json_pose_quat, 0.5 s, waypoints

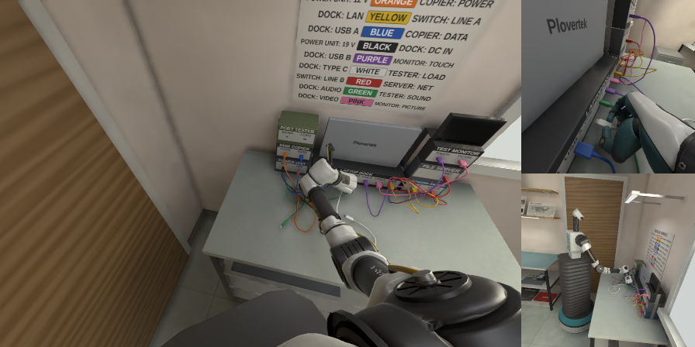R 464 -561 831, 38 -30 -88, -56 -83 4, 2, tips 19 34 107, 18 57 109, 6 45 63, -10 43 56, -22 41 51. Base. Head -21 47. Camera 72 -34 1498, 63 -25 -74, -37 -93 0
{"arm": {"position": [0.464, -0.561, 0.831], "rotation": [0.091, 0.927, -0.281, 0.232], "gripper": 0.002, "thumb": [0.019, 0.034, 0.107], "index": [0.018, 0.057, 0.109], "middle": [0.006, 0.045, 0.063], "ring": [-0.010, 0.043, 0.056], "little": [-0.022, 0.041, 0.051]}, "base": [0.000, 0.000, 0.000], "head": [-0.375, 0.813]}

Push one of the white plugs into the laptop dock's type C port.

{"arm": {"position": [0.470, -0.563, 0.830], "rotation": [0.091, 0.926, -0.285, 0.231], "gripper": 0.000, "thumb": [0.021, 0.056, 0.092], "index": [0.023, 0.037, 0.093], "little": [-0.021, 0.041, 0.051]}, "head": [-0.377, 0.813]}
